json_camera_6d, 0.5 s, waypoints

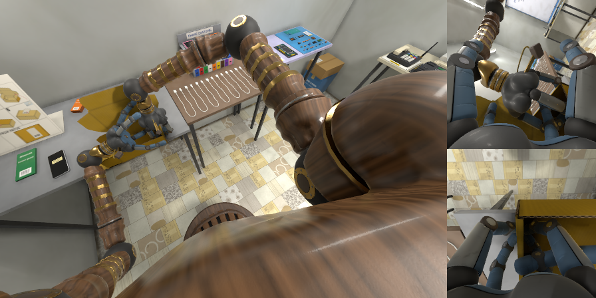R -332 -89 807, -2 46 89, -96 -25 11, 14, tips 0 -19 174, 14 2 172, 2 15 173, -16 -3 173. L -333 -116 662, 82 -56 11, 57 82 1, 195, tips 0 110 179, 110 0 179, 0 -110 179, -85 -7 187. Base. Head -26 61. Camera 1496, 0 -49 -87
{"right": {"position": [-0.332, -0.089, 0.807], "rotation": [-0.272, 0.851, -0.449, -0.962, -0.249, 0.110], "gripper": 0.014, "thumb": [0.000, -0.019, 0.174], "index": [0.014, 0.002, 0.172], "middle": [0.002, 0.015, 0.173], "ring": [-0.016, -0.003, 0.173]}, "left": {"position": [-0.333, -0.116, 0.662], "rotation": [0.095, -0.055, -0.994, 0.566, 0.824, 0.009], "gripper": 0.195, "thumb": [0.000, 0.110, 0.179], "index": [0.110, 0.000, 0.179], "middle": [0.000, -0.110, 0.179], "ring": [-0.085, -0.007, 0.187]}, "base": [0.000, 0.000, 0.000], "head": [-0.460, 1.062]}

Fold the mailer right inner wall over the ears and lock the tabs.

{"right": {"position": [-0.332, -0.087, 0.812], "rotation": [-0.271, 0.851, -0.450, -0.962, -0.248, 0.111], "gripper": 0.012, "thumb": [0.000, -0.018, 0.173], "index": [0.016, -0.002, 0.174], "middle": [0.000, 0.013, 0.172], "ring": [-0.014, 0.000, 0.172]}, "left": {"position": [-0.331, -0.108, 0.681], "rotation": [0.073, -0.115, -0.991, 0.565, 0.823, -0.054], "gripper": 0.195, "thumb": [0.000, 0.110, 0.179], "index": [0.110, 0.000, 0.179], "middle": [0.000, -0.110, 0.179], "ring": [-0.150, 0.020, 0.150]}, "base": [0.000, 0.000, 0.000], "head": [-0.460, 1.062]}
